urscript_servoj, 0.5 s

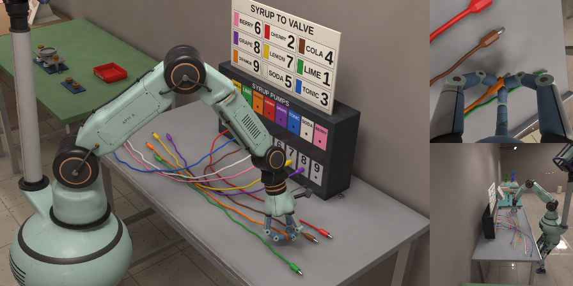R joints 32 40 102 147 -24 -38, 431 -356 30, 5 -34 -94, -82 -55 16, 13, tips 0 -17 133, 11 7 130, -11 9 132. Torso joints 305. Base. Camera -477 -1204 1101, 52 68 -52, 79 -61 0
servoj([0.5576, 0.6930, 1.7838, 2.5735, -0.4130, -0.6592])
rq_move(231)
set_thumb([0.000, -0.017, 0.133])
set_index([0.011, 0.007, 0.130])
set_middle([-0.011, 0.009, 0.132])
set_torso([0.305])
set_base([0.000, 0.000, 0.0000])

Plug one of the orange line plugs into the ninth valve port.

servoj([0.5878, 0.7567, 1.7201, 2.5943, -0.3955, -0.7317])
rq_move(255)
set_thumb([0.000, -0.010, 0.128])
set_index([0.006, 0.004, 0.127])
set_middle([-0.004, 0.002, 0.126])
set_base([0.000, 0.000, -0.0001])
